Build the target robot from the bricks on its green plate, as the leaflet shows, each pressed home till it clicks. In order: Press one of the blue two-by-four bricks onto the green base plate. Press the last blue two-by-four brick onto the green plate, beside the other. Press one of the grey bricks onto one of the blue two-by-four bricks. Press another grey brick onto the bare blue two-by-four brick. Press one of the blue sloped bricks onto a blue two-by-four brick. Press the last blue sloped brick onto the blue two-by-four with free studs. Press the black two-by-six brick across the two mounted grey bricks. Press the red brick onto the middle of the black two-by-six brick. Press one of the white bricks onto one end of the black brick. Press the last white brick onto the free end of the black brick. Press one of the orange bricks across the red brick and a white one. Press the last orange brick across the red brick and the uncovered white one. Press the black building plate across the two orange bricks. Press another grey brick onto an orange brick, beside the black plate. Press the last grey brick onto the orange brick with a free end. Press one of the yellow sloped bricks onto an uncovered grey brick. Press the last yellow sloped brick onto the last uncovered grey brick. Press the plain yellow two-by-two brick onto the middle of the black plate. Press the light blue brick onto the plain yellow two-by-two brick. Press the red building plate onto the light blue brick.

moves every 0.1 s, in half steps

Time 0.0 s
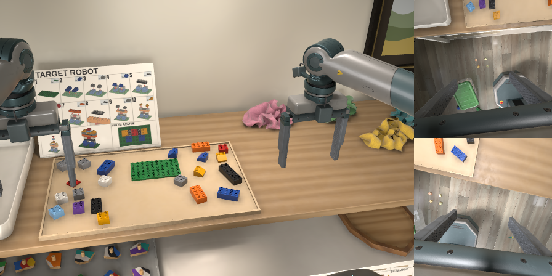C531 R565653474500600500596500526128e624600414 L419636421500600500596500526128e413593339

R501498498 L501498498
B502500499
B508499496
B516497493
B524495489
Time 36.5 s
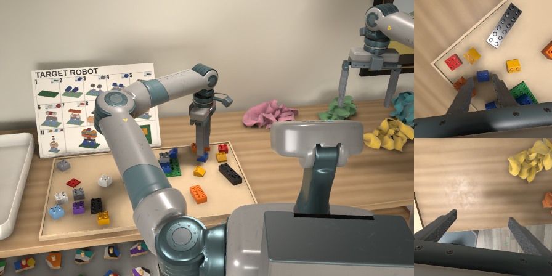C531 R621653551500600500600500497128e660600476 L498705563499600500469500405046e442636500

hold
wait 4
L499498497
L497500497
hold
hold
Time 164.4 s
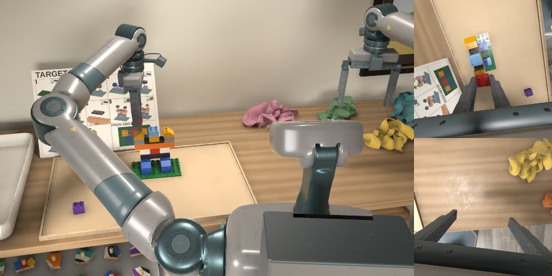C531 R621653551500600500600500497128e660600477 L450668547499600500508500400031e416625474

L565526522501478498500e531498534
L533532510
L512522503
L503512499
hold
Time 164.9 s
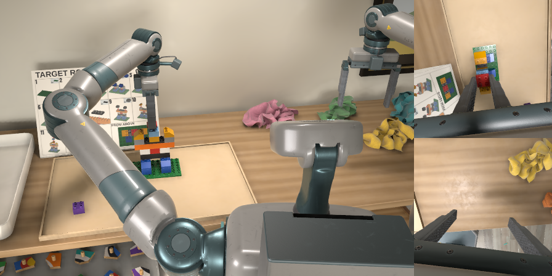C531 R621653551500600500600500497128e660600476 L458673551500600500518500402031e419625477

hold
hold
L503502497500502500490
L505508498500502500490
L507510499502502501490
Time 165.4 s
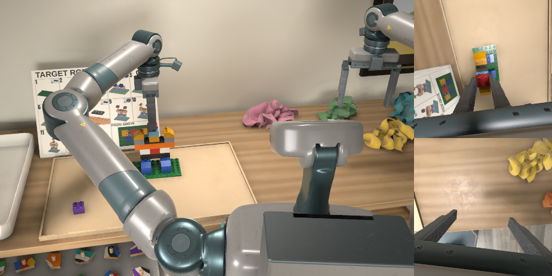C531 R621653551500600500600500497128e660600476 L458674551500600500517500401031e419625477

L506510501
L505506498
L506502496500500500500
L502500496
L500504496
L499514497
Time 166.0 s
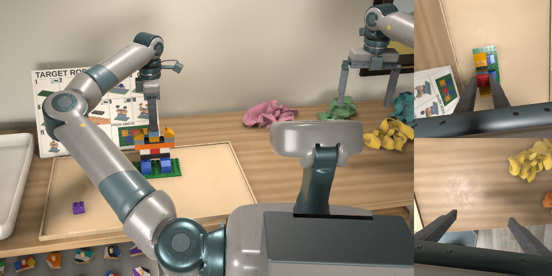C531 R621653551500600500600500497128e660600476 L459675551500600500517500401030e418626477

L499524497
L500526500
L500520500
L500512500
L499504497
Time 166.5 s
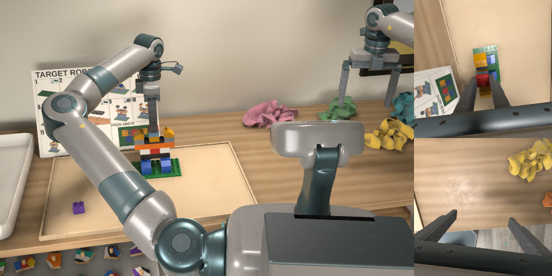C531 R621653551500600500600500497128e660600477 L459676551500600501517501401030e418627478

L499502497
hold
hold
L499500497498500499515
L501494498498500499529
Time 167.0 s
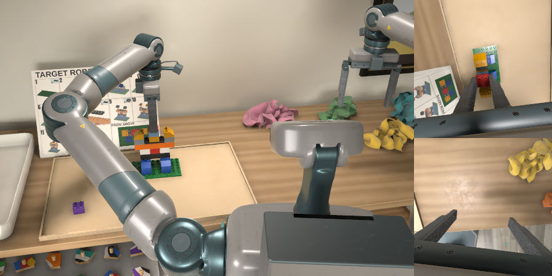C531 R621653551500600500600500497128e660600477 L459676551500600501517501401030e418627478

L501476498
L502452495
L504426480e513466495
L509412460e509458484
L516412430e496456465
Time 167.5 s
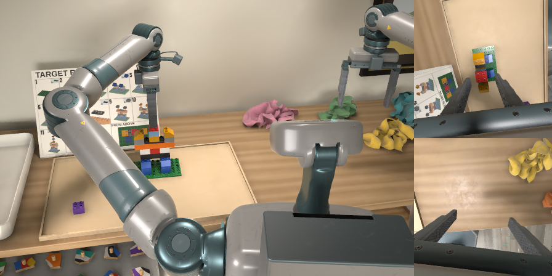C531 R621653551500600500600500497128e660600476 L459667549500600500517500401059e420622477

L523424405e484452447
L525444395e476460441
L523462399e475472447
L517480429
hold
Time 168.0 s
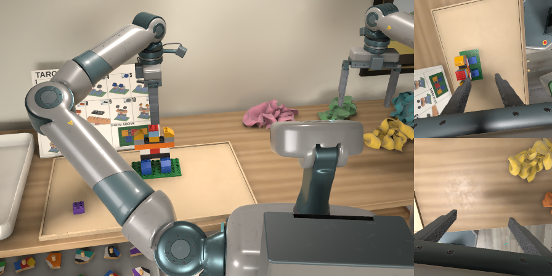C531 R621653551500600500600500497128e660600477 L463656530500600501517501401059e415615466

hold
hold
hold
hold
hold
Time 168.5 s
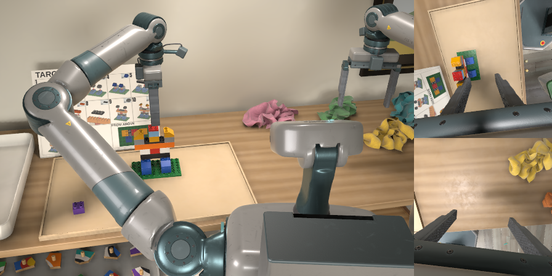C531 R621653551500600500600500497128e659600477 L464656529500600500517500401059e415615465

hold
hold
hold
hold
hold
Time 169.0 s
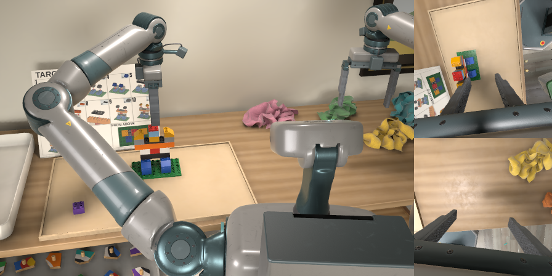C531 R621653551500600500600500497128e659600477 L464656529500600500517500401059e415615465

done
